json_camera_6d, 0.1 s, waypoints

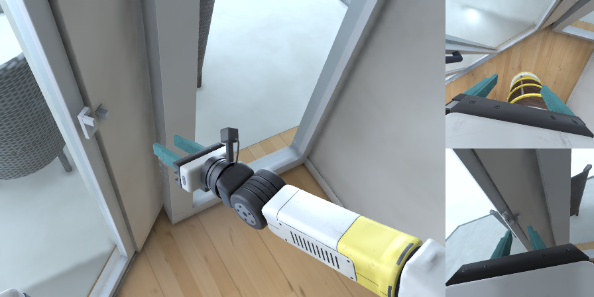R -113 -6 740, -67 -33 67, 75 -35 57, 40. L -242 245 412, -9 57 81, 87 -36 35, 110. Camera 1811, 9 -58 -81
{"right": {"position": [-0.113, -0.006, 0.740], "rotation": [-0.042, -0.878, -0.477, 0.745, -0.345, 0.571], "gripper": 0.040}, "left": {"position": [-0.242, 0.245, 0.412], "rotation": [-0.488, -0.738, 0.466, 0.868, -0.356, 0.346], "gripper": 0.110}}

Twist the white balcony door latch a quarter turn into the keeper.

{"right": {"position": [-0.162, -0.021, 0.772], "rotation": [0.034, -0.762, -0.647, 0.638, -0.482, 0.601], "gripper": 0.040}, "left": {"position": [-0.242, 0.245, 0.412], "rotation": [-0.488, -0.737, 0.468, 0.868, -0.357, 0.345], "gripper": 0.110}}
